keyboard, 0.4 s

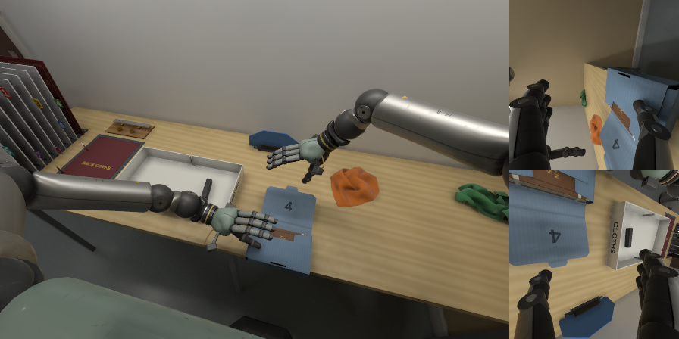R 112 534 458, -57 82 3, -82 -57 6, 126, tips 0 -75 145, 23 74 147, 0 74 147, -23 74 147. L 20 584 254, 92 24 -32, -22 97 8, 126, tips 0 71 146, 23 -74 147, 0 -74 146, -23 -74 147. Base. Camera 699, 0 75 66, 100 0 0

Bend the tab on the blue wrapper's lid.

R> a23 f49 w48 x1 L> thumb 0 -1 1
